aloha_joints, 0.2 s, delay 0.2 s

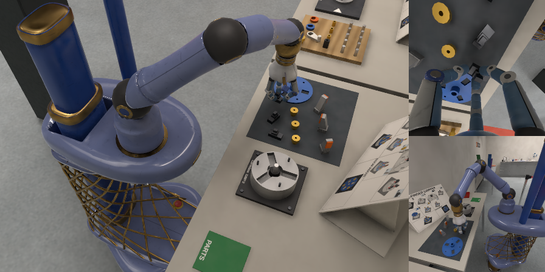R joints -6 44 57 101 -42 60 -93, 388 335 908, 0 0 -100, -99 16 0, 20, tips 0 -25 146, 13 6 147, -14 5 148. Torso joints 510. Base. Camera 550 -569 1817, -27 56 -78, 91 42 -2
[-0.096, 0.761, 0.991, 1.758, -0.736, 1.042, -1.619, 0.14, 0.000, -0.025, 0.146, 0.013, 0.006, 0.147, -0.014, 0.005, 0.148, 0.510, 0.000, 0.000, 0.000]

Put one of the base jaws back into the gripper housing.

[0.134, 0.659, 1.062, 1.776, -0.675, 1.157, -1.872, 0.04, 0.000, -0.025, 0.146, -0.003, 0.003, 0.140, 0.000, 0.004, 0.142, 0.510, 0.000, 0.000, 0.000]
